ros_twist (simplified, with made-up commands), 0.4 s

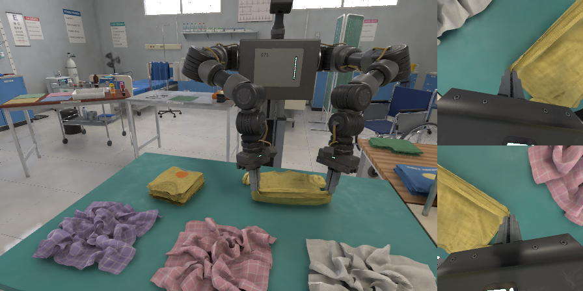R 627 -123 863, 13 10 -99, 74 -68 2, 3. L 627 112 863, 13 -10 -99, -84 -54 -5, 3. Base. Camera 1311 -198 1277, -93 -6 -37, -6 100 0

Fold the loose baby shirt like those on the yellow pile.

right_twist: {linear: {x: 0.071, y: 0.001, z: -0.071}, angular: {x: -0.09, y: -0.09, z: -0.22}}
right_gripper: {position: 0.005}
left_twist: {linear: {x: 0.073, y: -0.002, z: -0.070}, angular: {x: 0.08, y: -0.09, z: 0.21}}
left_gripper: {position: 0.000}
cmd_vel: {linear: {x: 0.000, y: 0.000}, angular: {z: 0.000}}
